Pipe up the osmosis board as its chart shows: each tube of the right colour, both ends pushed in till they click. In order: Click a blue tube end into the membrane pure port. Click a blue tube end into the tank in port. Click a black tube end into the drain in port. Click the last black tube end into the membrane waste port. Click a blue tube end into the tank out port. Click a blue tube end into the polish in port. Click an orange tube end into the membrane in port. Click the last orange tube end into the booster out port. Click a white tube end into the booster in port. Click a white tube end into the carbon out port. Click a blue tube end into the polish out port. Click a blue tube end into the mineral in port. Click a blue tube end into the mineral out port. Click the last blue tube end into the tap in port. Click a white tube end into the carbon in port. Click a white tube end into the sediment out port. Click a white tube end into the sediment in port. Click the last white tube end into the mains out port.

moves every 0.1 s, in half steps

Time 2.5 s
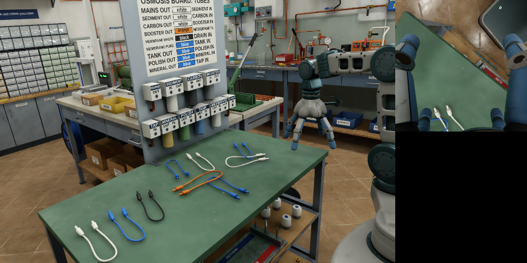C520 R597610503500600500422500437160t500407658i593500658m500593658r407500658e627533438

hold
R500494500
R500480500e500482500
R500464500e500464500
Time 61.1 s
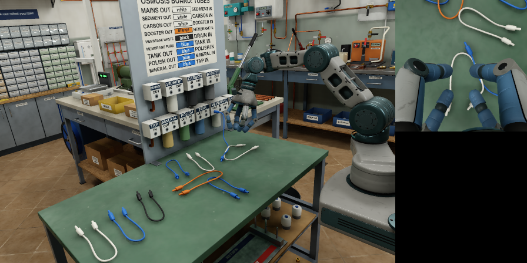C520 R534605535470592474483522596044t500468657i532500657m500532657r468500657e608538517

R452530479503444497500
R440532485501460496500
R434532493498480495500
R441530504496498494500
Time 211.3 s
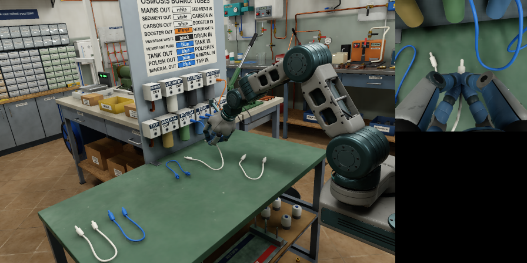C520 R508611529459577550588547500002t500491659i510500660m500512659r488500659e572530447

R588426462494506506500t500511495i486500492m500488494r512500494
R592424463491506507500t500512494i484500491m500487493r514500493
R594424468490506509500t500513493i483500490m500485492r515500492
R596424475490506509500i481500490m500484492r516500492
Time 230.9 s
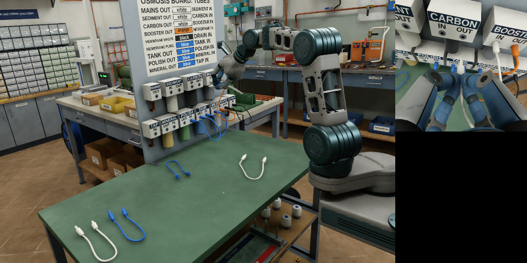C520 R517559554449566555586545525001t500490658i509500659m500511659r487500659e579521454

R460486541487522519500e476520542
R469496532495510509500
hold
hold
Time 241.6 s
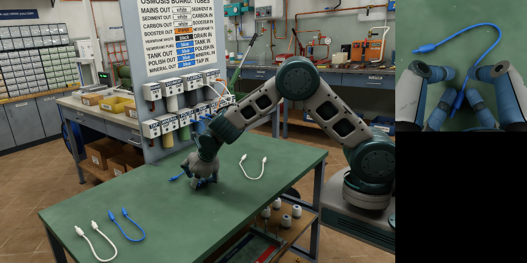C520 R489630482475580554588543478033t500473657i527500658m500525655r476500655e557535423

R500492500i505500500m500516503r485500503
R500480500m500516503r485500503
R500462500r489500502
R499446502m500502502r498500501
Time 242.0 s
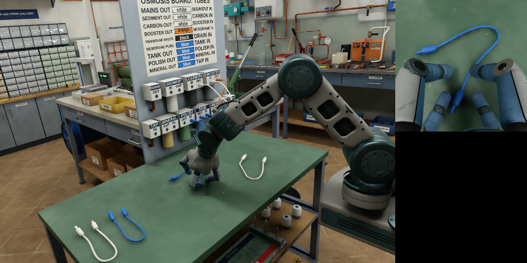C520 R489626481475580554588542478053t500469657i532500658m500541657r461500658e559534423

R499460502m500494500r505500500
R499484502m500491500r508500500
hold
hold
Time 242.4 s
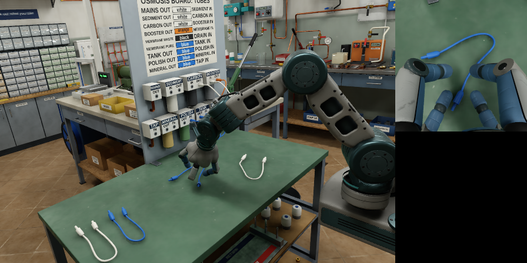C520 R489621482475580554588542478046t500468657i532500658m500534658r467500658e561532422

R498482506491488501500
R496466511483474500500
R494460521478462501500
R490464528478452501500
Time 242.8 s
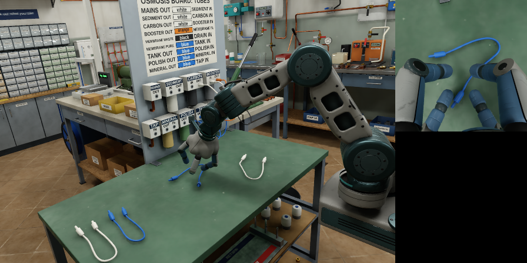C520 R488615483467585542591541488045t500468657i532500658m500533658r468500658e566527427

R484472533481442500500
R485478535484438503500e508500567
R485484535488436504500
R486490533492436505500
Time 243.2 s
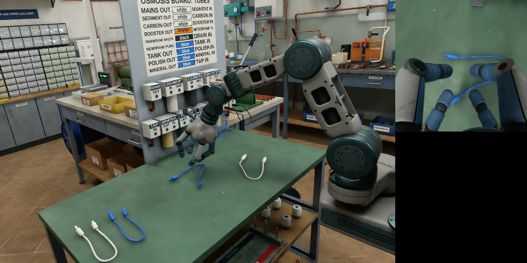C520 R485611489455588516588542523045t500468657i532500658m500532658r468500658e568527440

R483494534493436508500
R484498533494434511500
R485502529498434512500
R488506528501436515500
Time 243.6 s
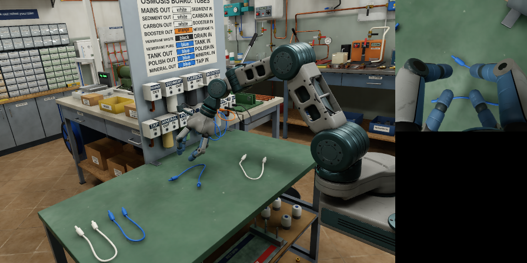C520 R481610495448585491567547558045t500468657i532500658m500532658r468500658e564530458

R487508525503438516500
R489510524504438518500
R491518520506438519500e479548588
R492522516508440520500e476556583
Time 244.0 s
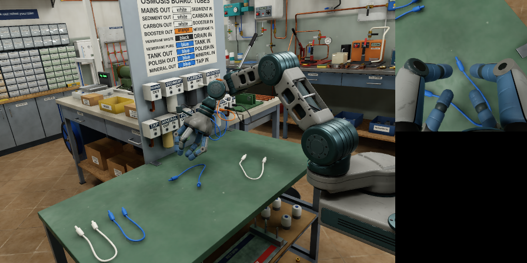C520 R479612499447580471529549582045t500468657i532500658m500532658r468500658e559538476

R494526511508446518500
R497526508505456515500
R499518504504474508500
hold
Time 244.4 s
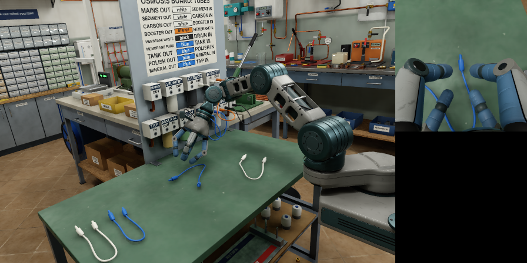C520 R478617501451577459497546589045t500468657i532500658m500532658r468500658e556547488

R501500498
hold
hold
hold
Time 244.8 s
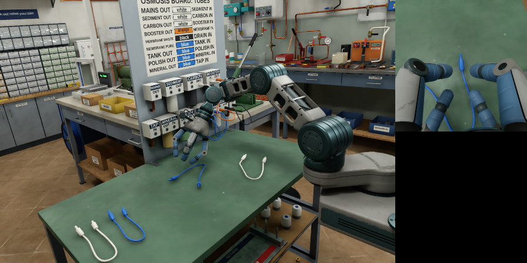C520 R478617500451577458497546589045t500468657i532500658m500532658r468500658e556547488

R486508491499494502500t500504501i495500500m500494500r506500500
R476518483499490504500
R471526481499486504500t500505500i495500500m500494500r506500500
R473530480497486503500t500503499i496500499m500496499r505500499
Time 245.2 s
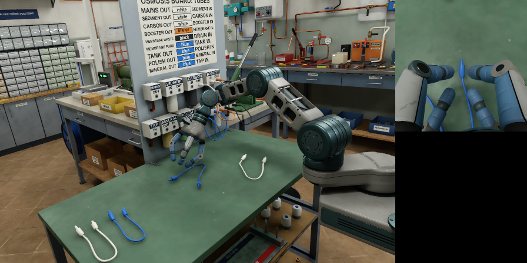C520 R474620497453576455490547588036t500472658i528500658m500527658r473500658e552550490

R478534486497486503500t500506498i491500497m500491497r509500497
R483538489499488504500t500501500i499500500m500499500r500500499
R488536491499492504500
R494534494t500503501i498500501m500498501r502500501
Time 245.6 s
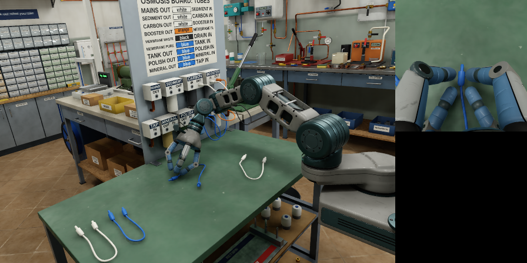C520 R470628495455574449482548586029t500475657i524500657m500523657r476500656e548557494

R498524499r503500501
R502514501t500505500m500495500
R504510501t500505500i496500500m500497501r503500501
R503508503t500505500i496500500m500498501r502500501
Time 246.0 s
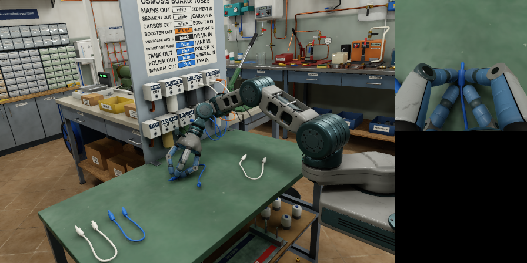C520 R470631495455573449481548586017t500480658i520500657m500517656r483500656e548558494

R501508503t500505500i496500501m500498502r502500502
R501508503501500498500t500505499i496500500m500498501r502500501
R501508503t500505500i495500500m500497501r502500501
R501508503t500505500i495500500m500496501r503500501
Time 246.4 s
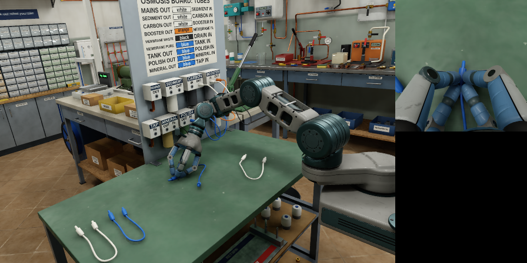C520 R471631495455574450481547586007t500487657i516500657m500513657r487500657e548558495

R502508501t500504500i495500500m500501501r503500501
Rt500505500i495500500r501500501
Rt500506500i494500500r499500500
R500508500t500506499i494500499
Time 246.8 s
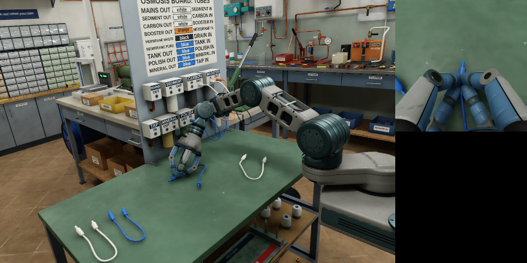C520 R471631495455574450481547586004t500490659i512500659m500513657r487500658e548558495

R504504501t500508499i492500499
R508496501t500504498i491500498
R514486503i490500498
R516476502t500508496i491500495m500495498r505500498e511488493
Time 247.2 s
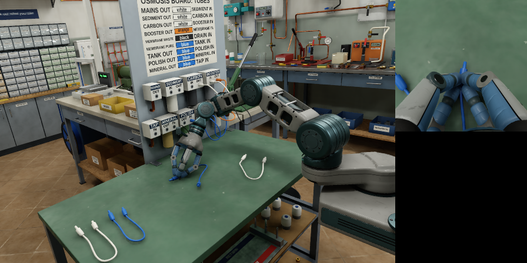C520 R472630495455574449481548586005t500490660i511500661m500515658r485500658e549557494

R518468502t500512494i486500492m500489495r510500495
R518468502t500514494i484500490m500487494r512500494
R516472504t500513493i483500490m500487493r513500493
R514480503t500514493i482500489m500487493r513500493
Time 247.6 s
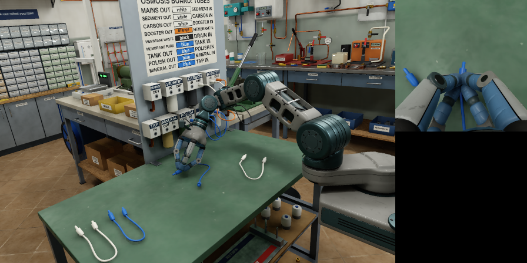C520 R476624496455574450482547586001t500492660i510500660m500513657r487500657e552553493

R508488501t500511494i485500492m500490495r510500495
Rt500510495i487500493m500492496r508500496
hold
Rm500492496
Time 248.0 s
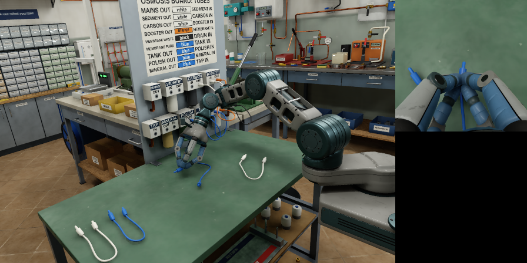C520 R477622496455574450482548586001t500492660i511500660m500513657r487500657e552552493

R500498500500502500500
R504484506498518495500
R511470510493536489500
R521460518494550487500
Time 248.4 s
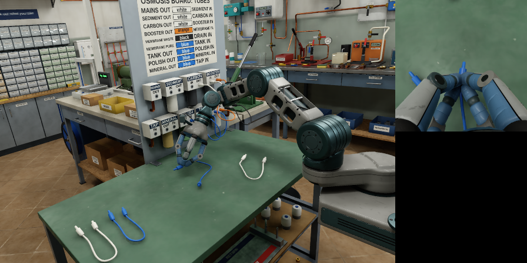C520 R478619497452575454495550586001t500492660i511500660m500513657r487500657e555548490

R526460528494558487500
R530460534496562488500
R533460539498564489500e544450426
R536460543503564491500e539456421
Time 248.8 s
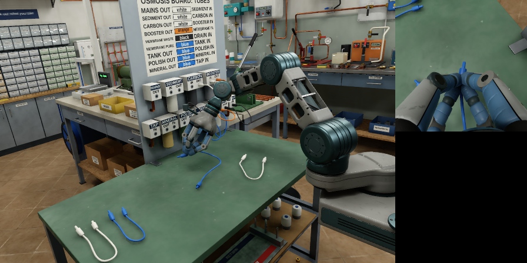C520 R484611505442578475536552578001t500492660i511500660m500513657r487500657e563536477

R537462545505564493500e537462420
R537462552508564496500e535462421
R537464558509564499500
R533462563512564502500
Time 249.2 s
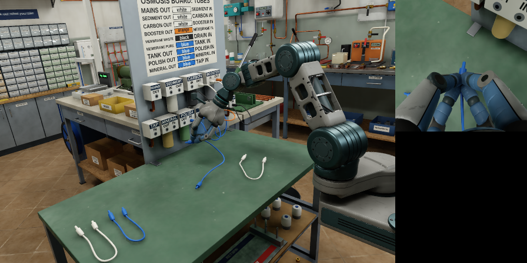C520 R491603517440579506569548555001t500492660i511500660m500513657r487500657e571529461

R526462569514564503500
R510468578515560505500
R490474581514554507500
R470484572512536507500
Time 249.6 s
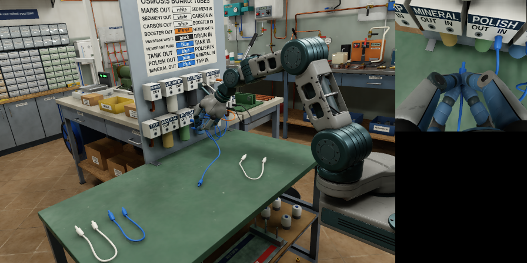C520 R494596533446575538584548525001t500492660i511500660m500513657r487500657e571527454

R461494554508516503500t500511494i485500492m500490495r510500495
R472498530504504501500t500510495i487500493m500492496r508500496
hold
R498498499502500501500
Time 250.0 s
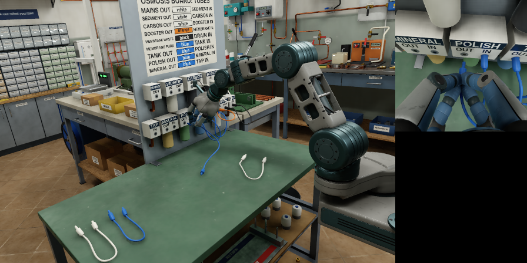C520 R489595541448573544585549520001t500492660i511500660m500513657r487500657e567529458

hold
hold
hold
hold
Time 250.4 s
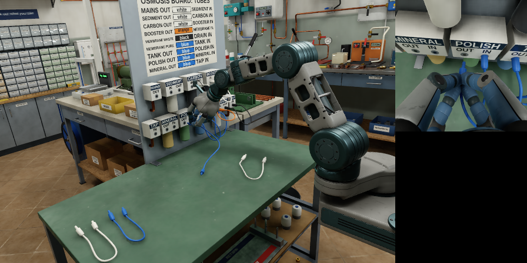C520 R489595541448573544585549521001t500492660i511500660m500513657r487500657e567529458

R495500507501498503500
R491500512503496503500
R491502514503496503500
R490504511503498503500
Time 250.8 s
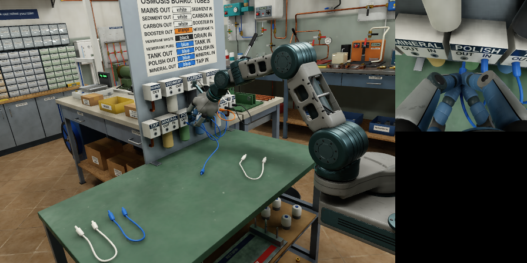C520 R488595543446571544584550523001t500492660i511500660m500513657r487500657e566530459

R493506508503498503500
R494508504
R496508505
R496508505
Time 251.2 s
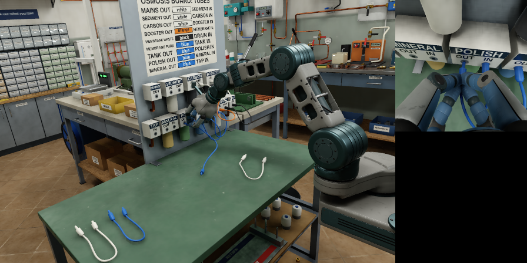C520 R486597544444570545583551524001t500492660i511500660m500513657r487500657e565531461

R496504505
R497500503
R497500503
hold
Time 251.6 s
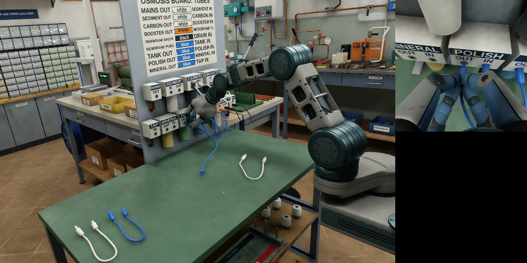C520 R486597544444570545583550524001t500492660i511500660m500513657r487500657e565531462

hold
hold
R503498499
R506496494
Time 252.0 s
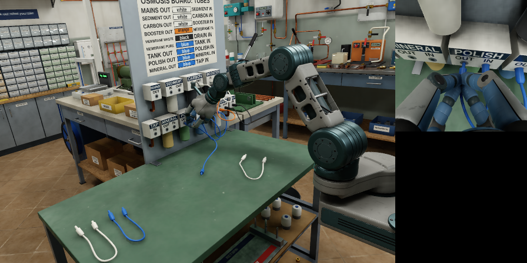C520 R486597544444570545583551524001t500492660i511500660m500513657r487500657e565531461

R510492491
R510488491
R506490494
Rt500511494i486500492m500491495r509500495
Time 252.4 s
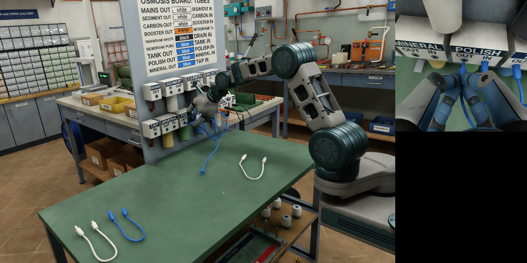C520 R487595543444570545583551524001t500492660i511500660m500513657r487500657e566530459

Rt500512494i484500492m500490495r510500495
Rt500512493i483500491m500489494r512500494
Rt500513493i482500490m500487493r513500493
Rt500514492i481500489r514500492
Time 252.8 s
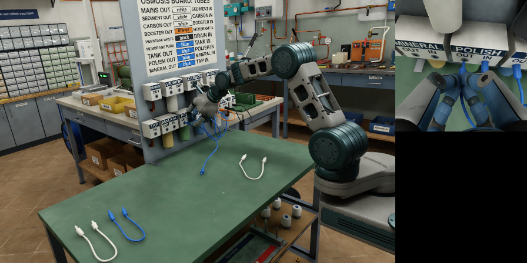C520 R487595543444570545583551524001t500492659i511500660m500512657r487500657e566530459

R499500504m500486493
R496502505r514500493
R496506505i481500489
R496508505
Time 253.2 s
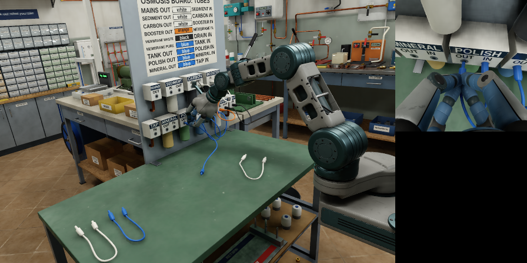C520 R487596543444570545583550524001t500492659i510500660m500512657r487500657e566530460

R496508505
R494508504
R495504502
R497500503
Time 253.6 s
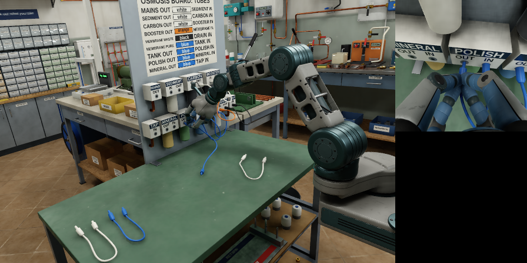C520 R486597544444570545583550524001t500492659i510500660m500512657r487500657e565531461

Rt500511494i485500492m500491495r510500495
Rt500509496i489500494m500494497r506500497
Ri488500494r507500497
Rt500510495i487500493m500492496r508500496
R497500501
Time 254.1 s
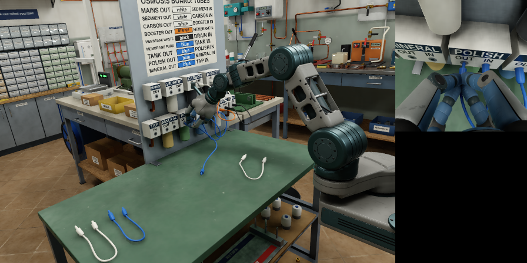C520 R486597544444570545583551524001t500492660i511500660m500513658r487500658e565531461

R497498503
R495496507
R495496509
R493498508
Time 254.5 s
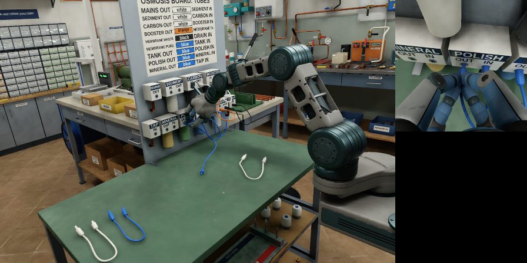C520 R485597545444570544583550524001t500492660i511500660m500513658r487500657e564531462

Rt500505496i492500495m500496497r505500497
R497500503t500493499i501500497m500502499r498500499
Rt500489499i508500498m500506500r494500500
Rt500488500m500506500r494500500
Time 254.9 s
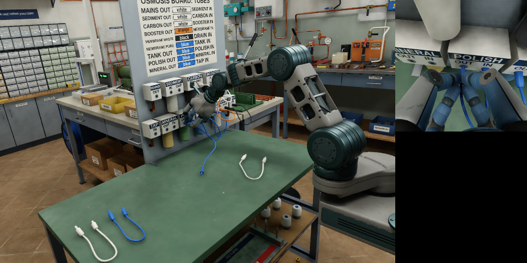C520 R485596546444570545583550524009t500487658i513500658m500515657r484500657e564531463

Rt500494499m500506500r495500500
Rm500503500
Rm500501500r499500500
R500502500500502500500
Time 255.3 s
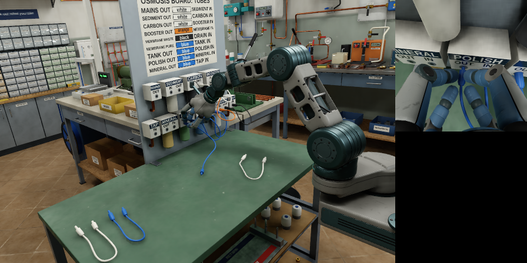C520 R484596546444570545583551524020t500481657i519500658m500520657r480500657e564531463

R501506498500506500500m500499500
R501510496501512503500
R501510496503516503500
R501510496503514503500
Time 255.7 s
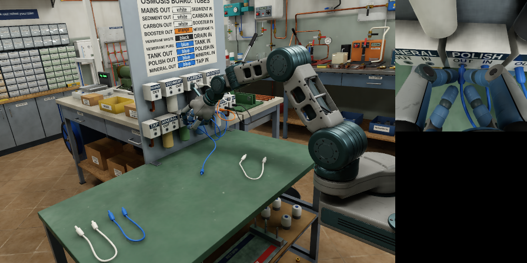C520 R485598546447569549584552519019t500481657i519500658m500519657r480500657e563532460

R501508496502508501500
R502502501500504500500
hold
Rt500505500i494500500m500495500r504500500
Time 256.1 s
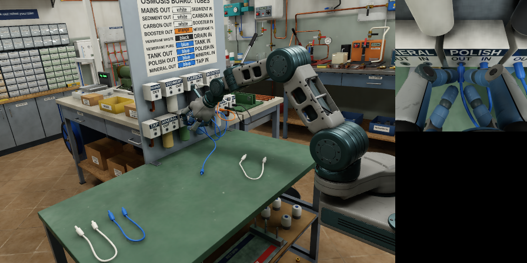C520 R485599545448568552584552515019t500481657i519500658m500519657r480500657e563532459

hold
Rt500505500i494500500r504500500
Rt500501500i499500499m500495500r504500500
R501502498m500495500r504500500
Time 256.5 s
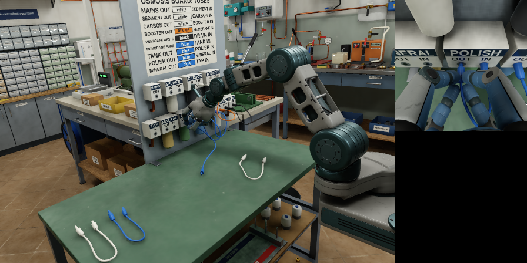C520 R485599545448568552584552516011t500485658i515500659m500515657r484500657e563532459

Rt500500499m500495500r504500500
Rm500494499r505500500
Rm500494500r505500500
Rm500498499r506500500
Ri498500500m500496498r503500499
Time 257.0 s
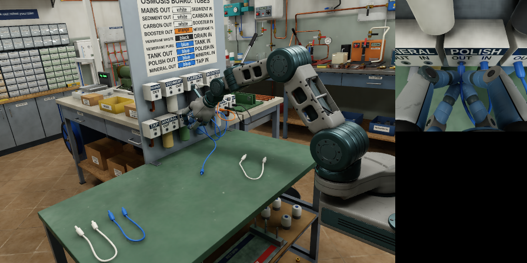C520 R485599545448568552584552516009t500484657i516500657m500512660r487500659e563532459

Rt500504498i493500497m500490494r509500495
Rt500505498i491500496m500488494r510500494
R497500501
R496500505
R493498508m500490495
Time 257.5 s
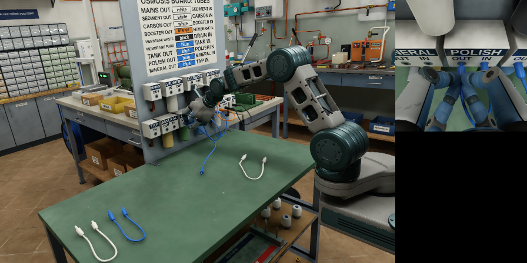C520 R485599545448568552584552515005t500487656i513500657m500511658r488500658e563532459

R490498509i494500497
R489498513e494512506
R486498514
R486498514
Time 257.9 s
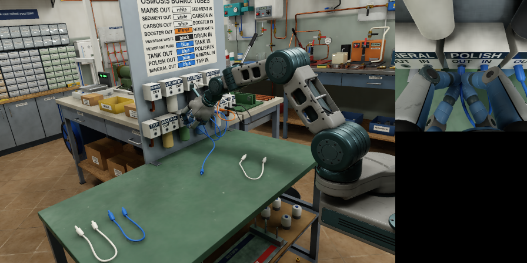C520 R484598546449569551584552515005t500487656i513500656m500511658r488500658e562533460

R486500514
R488500510
R488500510
hold
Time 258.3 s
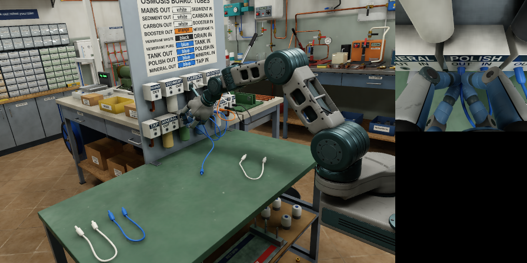C520 R483598547449569551584551515005t500487656i513500656m500511658r488500658e561534461

hold
R494500504t500500499i497500498m500492496r507500496
R500500500t500492501i506500500m500504498r496500498
R507496492t500485501i516500501m500516499r484500499
R514490484t500484502i518500502m500520500r481500500
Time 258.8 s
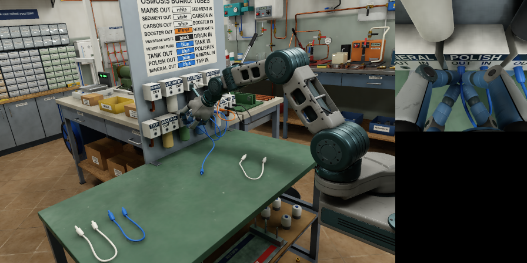C520 R484598546448568552584552516016t500480657i518500656m500516657r484500657e562533460

R526476475t500488501m500518500r484500501
R530464470501498498500i508500500m500510500
R527464473507492488500i503500500m500503500
R518470479515484476500
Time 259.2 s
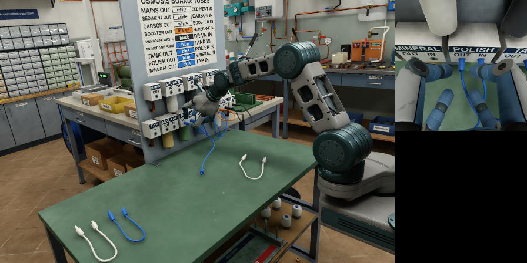C520 R489592540449569552585549519045t500469658i532500658m500532657r468500658e567528453

R511478476518474462500
R509482474519466454500
R508490471516462449500
R506496470515460446500
